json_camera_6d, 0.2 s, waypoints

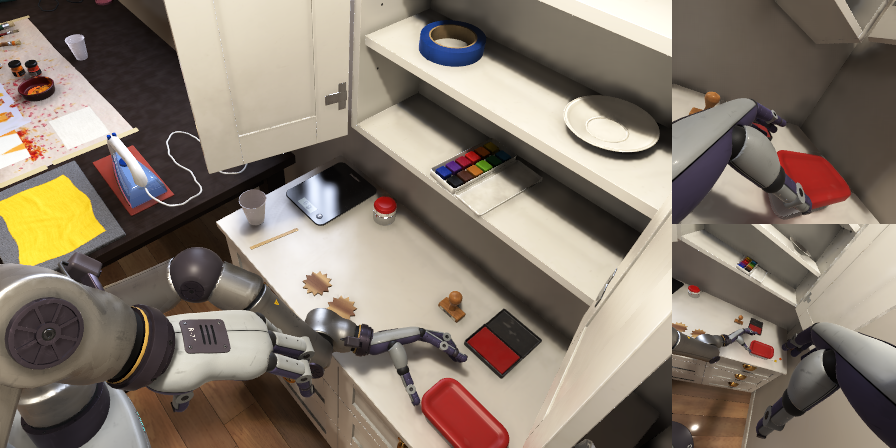R -103 167 537, 0 66 75, 94 -27 23, 106, tips 16 -12 136, 28 115 137, 6 116 138, -18 116 134. L 202 304 999, 64 74 -20, -76 59 -28, 106, tips 16 13 136, 28 -114 137, 6 -116 138, -18 -116 134. Camera 1043, 0 -66 -75
{"right": {"position": [-0.103, 0.167, 0.537], "rotation": [-0.351, -0.703, 0.618, 0.936, -0.265, 0.231], "gripper": 0.106, "thumb": [0.016, -0.012, 0.136], "index": [0.028, 0.115, 0.137], "middle": [0.006, 0.116, 0.138], "ring": [-0.018, 0.116, 0.134]}, "left": {"position": [0.202, 0.304, 0.999], "rotation": [0.086, -0.335, -0.938, -0.761, 0.585, -0.279], "gripper": 0.106, "thumb": [0.016, 0.013, 0.136], "index": [0.028, -0.114, 0.137], "middle": [0.006, -0.116, 0.138], "ring": [-0.018, -0.116, 0.134]}}

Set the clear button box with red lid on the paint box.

{"right": {"position": [-0.103, 0.167, 0.537], "rotation": [-0.351, -0.703, 0.618, 0.936, -0.265, 0.231], "gripper": 0.106, "thumb": [0.016, -0.012, 0.136], "index": [0.028, 0.115, 0.137], "middle": [0.005, 0.116, 0.138], "ring": [-0.018, 0.116, 0.134]}, "left": {"position": [0.211, 0.340, 1.009], "rotation": [0.085, -0.325, -0.942, -0.762, 0.588, -0.272], "gripper": 0.106, "thumb": [0.016, 0.012, 0.136], "index": [0.028, -0.114, 0.138], "middle": [0.005, -0.116, 0.138], "ring": [-0.017, -0.116, 0.134]}}
